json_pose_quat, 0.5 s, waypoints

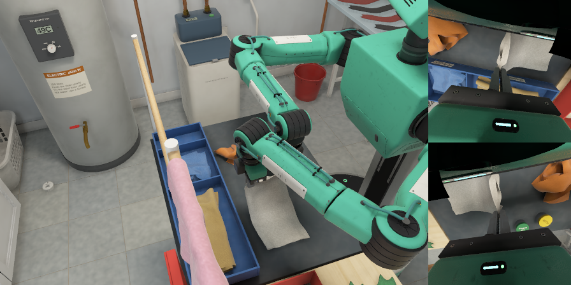R 484 99 118, 3 -7 -100, 4 -100 7, 4. L 583 100 118, -3 -7 -100, -3 100 -7, 4. Base. Camera 828 675 923, -17 -68 -71, -96 29 -5
{"right": {"position": [0.484, 0.099, 0.118], "rotation": [0.033, 0.999, 0.020, 0.015], "gripper": 0.004}, "left": {"position": [0.583, 0.100, 0.118], "rotation": [0.014, 0.012, -0.999, 0.034], "gripper": 0.004}, "base": [0.000, 0.000, 0.000]}

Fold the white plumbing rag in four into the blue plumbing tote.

{"right": {"position": [0.486, 0.110, 0.185], "rotation": [0.066, 0.996, 0.054, 0.017], "gripper": 0.006}, "left": {"position": [0.583, 0.120, 0.186], "rotation": [0.010, 0.049, -0.996, 0.068], "gripper": 0.006}}
